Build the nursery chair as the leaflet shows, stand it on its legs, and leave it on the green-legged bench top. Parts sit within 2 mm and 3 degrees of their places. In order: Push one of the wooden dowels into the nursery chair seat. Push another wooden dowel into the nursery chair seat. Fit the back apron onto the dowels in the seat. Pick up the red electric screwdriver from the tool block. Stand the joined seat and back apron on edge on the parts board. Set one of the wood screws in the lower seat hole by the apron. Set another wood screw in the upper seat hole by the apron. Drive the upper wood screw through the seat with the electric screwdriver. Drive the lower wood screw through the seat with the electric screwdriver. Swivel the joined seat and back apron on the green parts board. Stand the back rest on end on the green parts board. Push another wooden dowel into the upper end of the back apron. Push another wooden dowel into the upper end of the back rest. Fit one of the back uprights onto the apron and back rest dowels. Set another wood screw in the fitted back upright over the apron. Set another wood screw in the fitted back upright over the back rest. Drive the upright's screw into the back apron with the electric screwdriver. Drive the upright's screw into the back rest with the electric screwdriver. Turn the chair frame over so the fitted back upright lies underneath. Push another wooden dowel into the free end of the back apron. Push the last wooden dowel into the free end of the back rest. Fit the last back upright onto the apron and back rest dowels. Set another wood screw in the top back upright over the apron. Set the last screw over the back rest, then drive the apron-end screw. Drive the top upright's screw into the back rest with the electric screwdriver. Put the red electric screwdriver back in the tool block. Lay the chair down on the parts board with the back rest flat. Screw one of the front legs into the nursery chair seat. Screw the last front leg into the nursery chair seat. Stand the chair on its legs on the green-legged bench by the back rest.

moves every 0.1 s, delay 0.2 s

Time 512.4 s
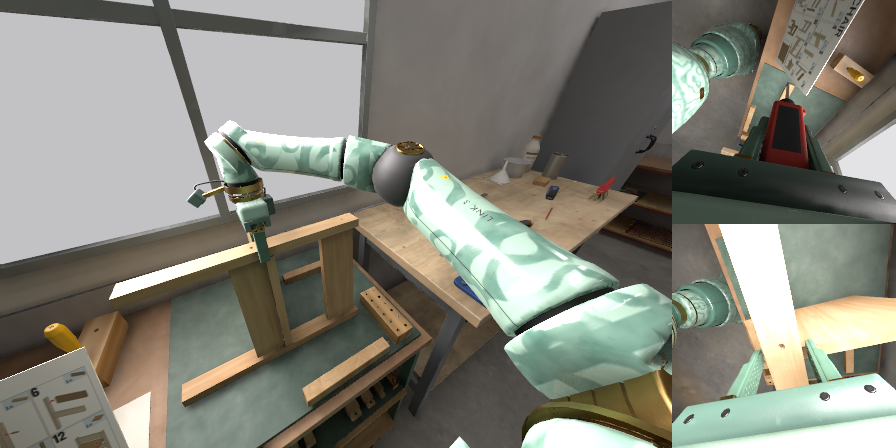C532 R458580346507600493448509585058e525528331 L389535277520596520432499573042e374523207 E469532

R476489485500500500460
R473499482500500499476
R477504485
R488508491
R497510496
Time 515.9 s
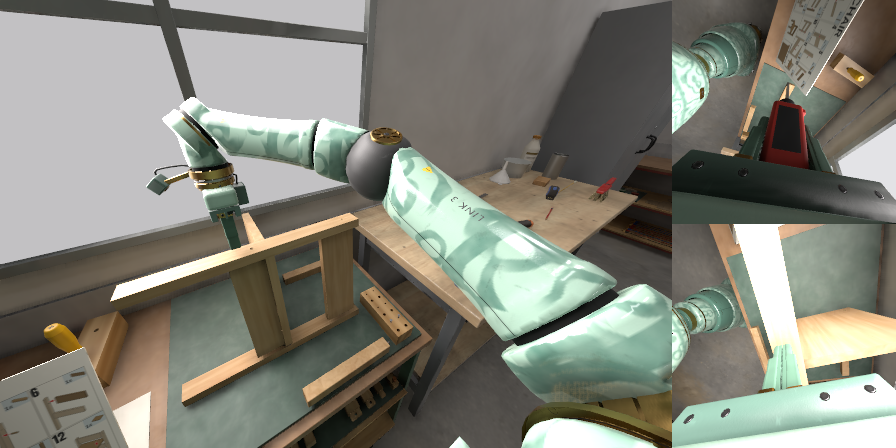C532 R450571342506600494448509585000e517523326 L389535277520596520432499573042e374523207 E469532

R542502524
R541501523
R542501523
R542502524
R542502524
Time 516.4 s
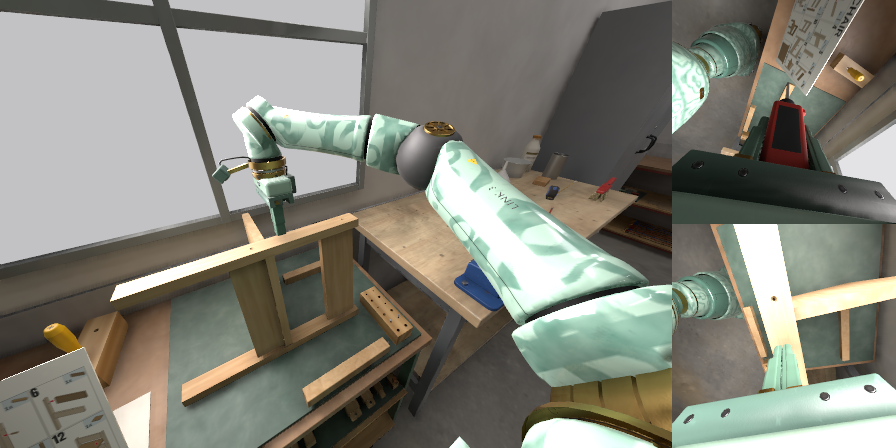C532 R471572354506600493448509585000e535522332 L388535277520596520432499573042e374524207 E469532

R540502523
R533503518
R524505513
R513508506
R505510501
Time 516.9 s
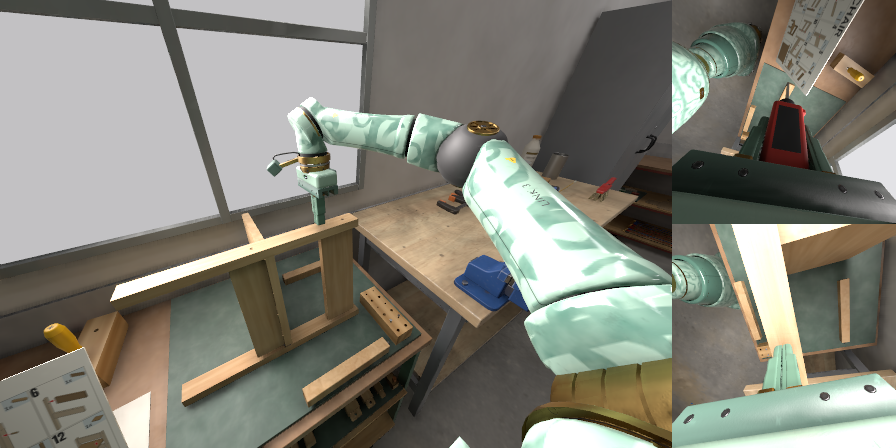C532 R491573366506600492448510585000e551522334 L388535277520596520432499573042e374524207 E469532

R501511499
R500512499
R501515499500500500500
R501518499
hold
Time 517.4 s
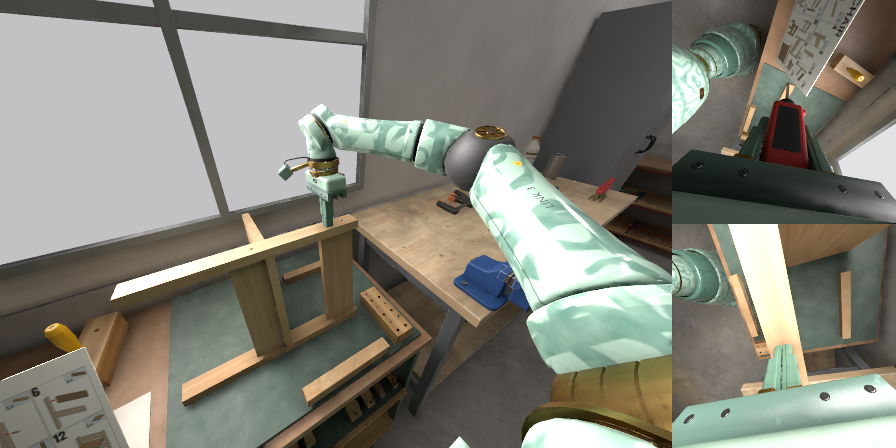C532 R494576368506600493448509585000e553524335 L388535277520596520432499573042e374524208 E469532

hold
R500512499
R500507500
R500506500
hold
